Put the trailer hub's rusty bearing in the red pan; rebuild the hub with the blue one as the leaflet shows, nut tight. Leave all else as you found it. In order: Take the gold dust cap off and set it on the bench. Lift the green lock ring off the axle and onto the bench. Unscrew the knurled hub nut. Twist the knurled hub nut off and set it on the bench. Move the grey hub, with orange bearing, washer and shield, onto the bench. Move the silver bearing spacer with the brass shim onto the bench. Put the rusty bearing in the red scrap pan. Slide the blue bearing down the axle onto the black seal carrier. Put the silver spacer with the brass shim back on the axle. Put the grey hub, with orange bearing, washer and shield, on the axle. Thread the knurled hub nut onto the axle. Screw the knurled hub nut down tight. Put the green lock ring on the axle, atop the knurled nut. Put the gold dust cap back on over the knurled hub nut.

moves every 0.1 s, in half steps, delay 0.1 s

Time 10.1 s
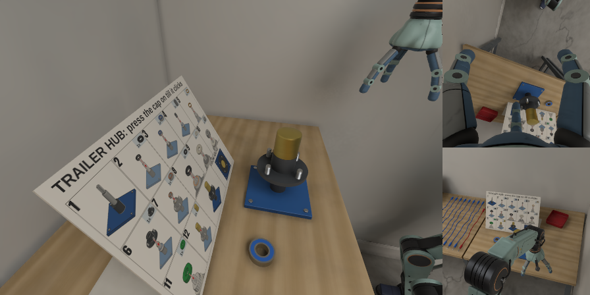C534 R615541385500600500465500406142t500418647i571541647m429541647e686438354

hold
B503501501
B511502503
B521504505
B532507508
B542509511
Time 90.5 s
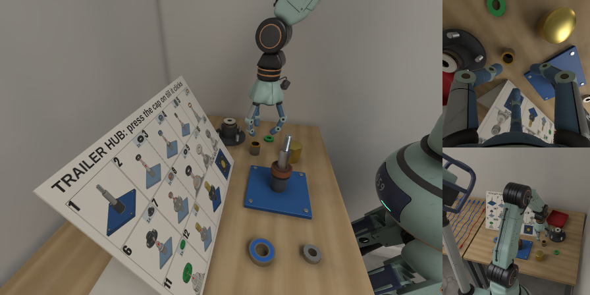C534 R536571388499600501519501402056t500464646i531518646m469518646e591442363

R518434423
R518440420t500498500i503502500m497502500
R518446418
R518452418t500498500
R516466425
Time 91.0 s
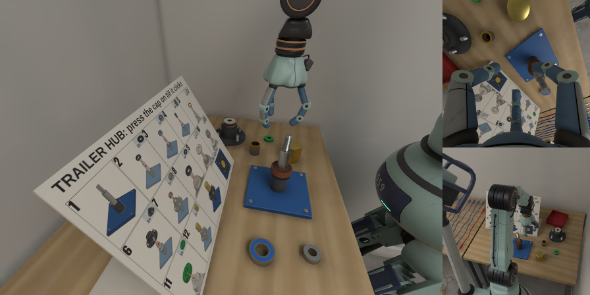C534 R541554366500600501519501402063t500461646i534520646m466520646e607434353

R513482436i501501500m499500500
R509504452
R505524472
R502548487
R500566497
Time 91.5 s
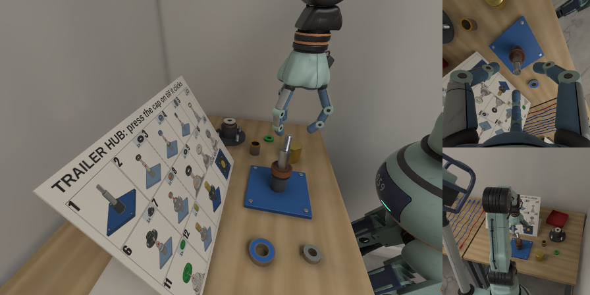C534 R544554353500600501520501402065t500459646i535521646m465520646e607434351

R500574500
R500574500
R500574500
R498568501
R500554500
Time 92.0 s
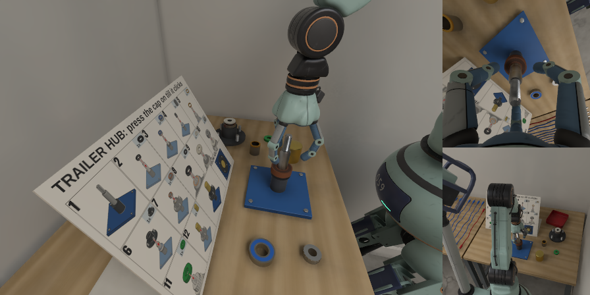C534 R544574353500600500520500402065t500459646i535521646m465520646e591441352

R500536500
R500518500
hold
hold
Rt500505500i496498500m504498500
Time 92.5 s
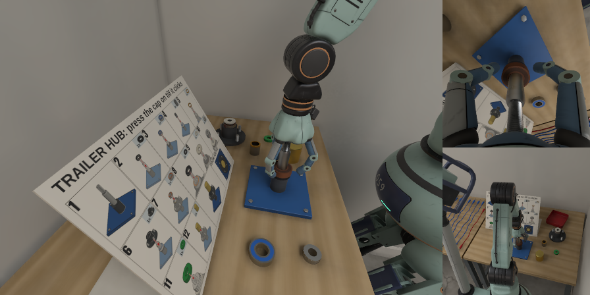C534 R544581353500600500520500402065t500459646i535521646m465520646e587443352

hold
Rt500505500i496497500
Rt500505500i497497500m504498500
Rt500505500i497498500
Rt500505500i496498500m504498500
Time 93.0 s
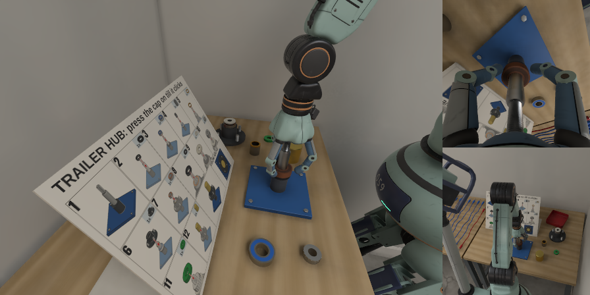C534 R544581353500600500520500402053t500467646i531517646m470518646e587443352

Rt500505500m503498500
Rt500499500i496498500m503498500
Rt500499500m499500500
Ri496498500
Rt500509497i492495497m509494497
R500500500t500518494i482489492m520488492
Rt500523490i474485486m528484486
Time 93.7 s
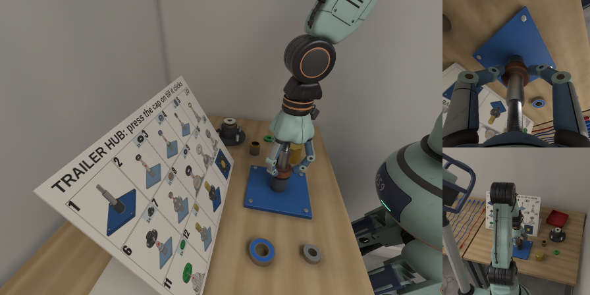C534 R544581353500600500520500402045t500470646i525515646m472516646e587443352

Rt500522491m526485487
hold
Ri476485487m525484487
hold
R500498500
R500494500
R500488500
R500480500
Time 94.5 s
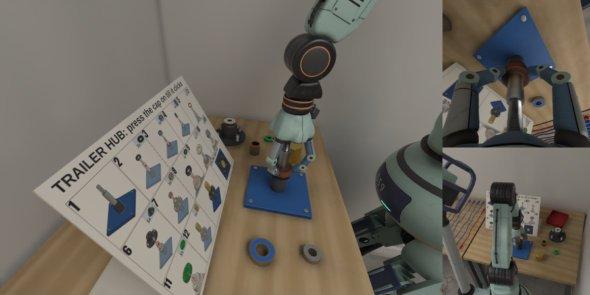C534 R544580353500600500520500402043t500471646i524515646m474516646e588442352

R500470500
R500454500
R502440499
R502434499
R500430500
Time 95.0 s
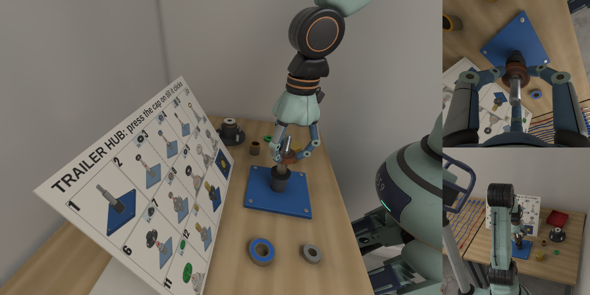C534 R544567353500600500520500402043t500471646i524515646m473516646e599437351

R500430500
R500434500
R500446506
R496460514
R491474535
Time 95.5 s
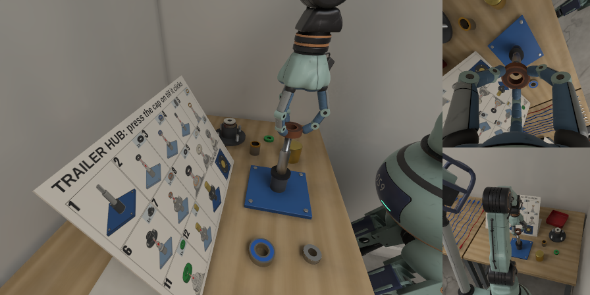C534 R544552354500600500520500402043t500471646i524515646m473516646e610433351

R482488558
R472500578501500502500
R463508588
R456514592
R450518592501502502500
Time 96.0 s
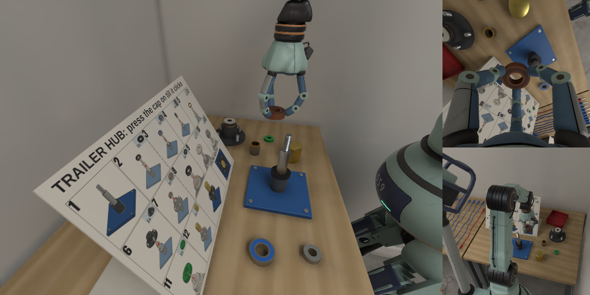C534 R535551375499600500520500402043t500471646i524515646m474516646e603436356

R445522589
R441526584503500503500
R435528581
R431530576
R427532572503502503500
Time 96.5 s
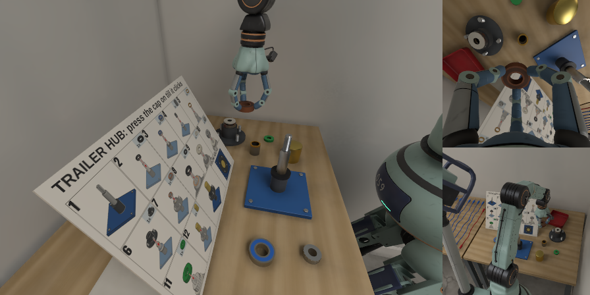C534 R519558398498600500519500402043t500471646i524515646m474516646e586446367

R423534567
R421534562
R417536557503500503500
R415540551
R413542547
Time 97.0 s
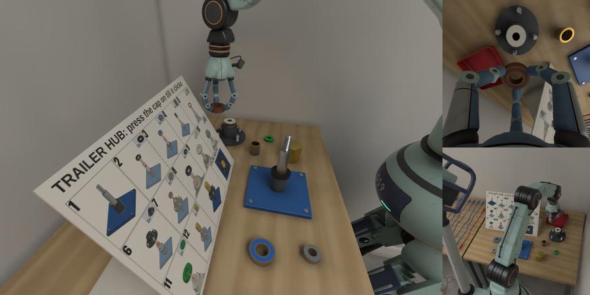C534 R497568414497600501518502402043t500471646i524515646m474516646e569466378

R412546540
R413550534501502504500
R422552526
R434554518503500503500
R454548508503500503500
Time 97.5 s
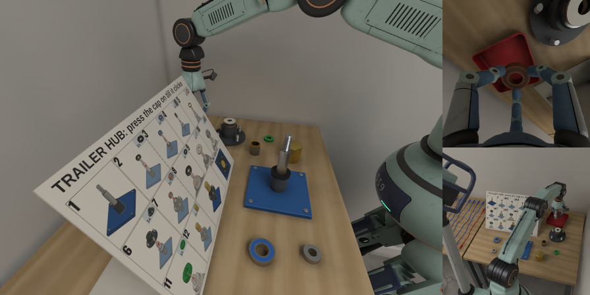C534 R478579422497600501518502402043t500471646i524515646m474516646e557490385

R476540503
R490522501
hold
hold
hold
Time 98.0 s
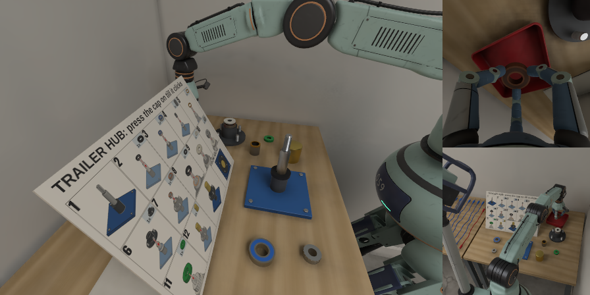C534 R473586423495600502518503402043t500471646i524515646m474516646e553504386

R499500498
R499502498
R500514497
R500526494
R500536494
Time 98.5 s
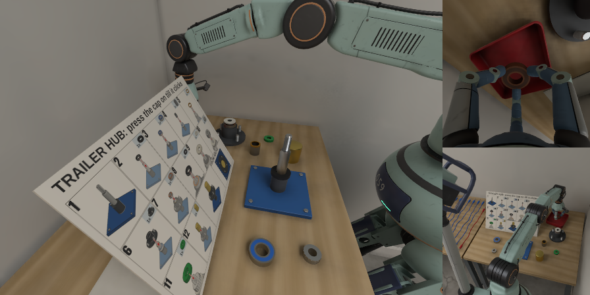C534 R473589423495600502518503402043t500471646i524515646m474516646e552505386

R500536497
R500532500
R500524500t500516494i482488491m519487491
R500514500t500506498i494496498m507495498
Rt500499500i501500500m499500500
